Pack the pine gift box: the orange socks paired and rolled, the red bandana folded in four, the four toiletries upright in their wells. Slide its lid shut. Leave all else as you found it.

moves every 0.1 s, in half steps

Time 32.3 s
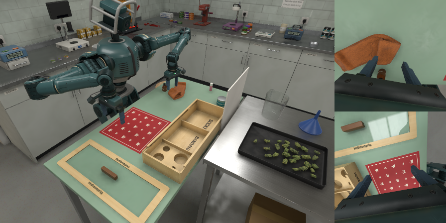C536 R432649442500600500418500557110e358606440 L507671558500600500427500432066e530601628

L498512500505502495500
L496526501510502490500
L496540501513504485500
L496550503515504483500
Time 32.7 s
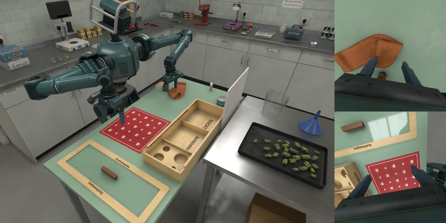C536 R432649442500600500418500557110e358606440 L507678559509599508426512434066e533601620

L496552503511504485500
L498548500506502491500
L498538500
L498528500
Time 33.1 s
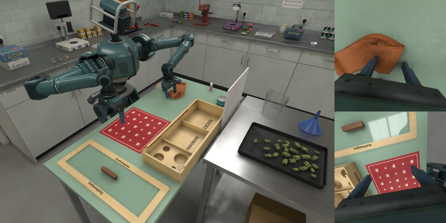C536 R432649442500600500418500557110e358606440 L506687559515598512426519436065e535605611

L500514500
L500514502
hold
hold
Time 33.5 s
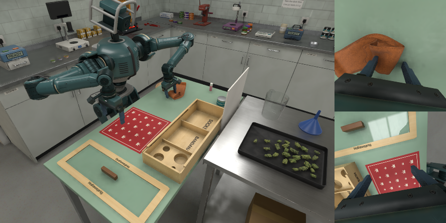C536 R432649442500600500418500557110e358606440 L506687559514598511426518435065e535606612

hold
hold
L503512504505500497460
L512512510514500487460e503494463
L522512518516500480460e502486459
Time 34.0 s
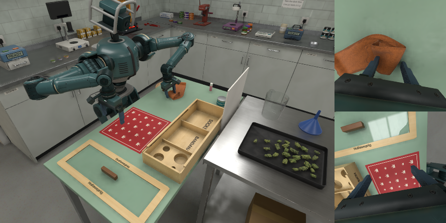C536 R432649442500600500418500557110e358606440 L506687558518597515426523437054e535605609

L530510527499500504460e496488548
L525506523473498538460
L515496515457498558490
L506494509446500566490
